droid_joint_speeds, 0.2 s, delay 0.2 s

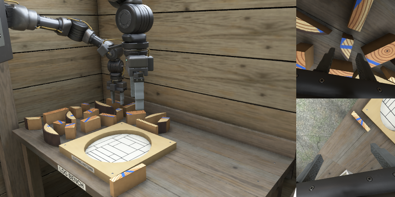R joints 107 27 -119 74 -75 21 133, 620 -305 353, 0 0 -100, -4 100 0, 110. L joints 78 42 -112 65 -58 4 -9, 558 449 110, 0 0 -100, 82 -57 0, 49. Torso joints 946. Base. Camera 577 -981 556, 10 95 -29, 99 -11 -1

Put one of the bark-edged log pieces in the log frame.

[0.00, 0.00, 0.00, 0.00, 0.00, 0.00, 0.00, 0.00, -0.19, -0.12, -0.02, -0.26, 0.16, 0.04, -0.08, 0.56, 0.000, 0.000, 0.000, 0.00]
